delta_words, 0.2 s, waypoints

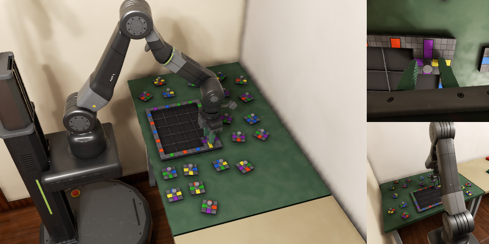R 102 1041 1015, 0 100 0, 40 0 -91, 34. Base. Camera 1079, 0 69 73, 100 0 0

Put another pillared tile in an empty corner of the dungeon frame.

R right 7 up 22 near 8 B500500500
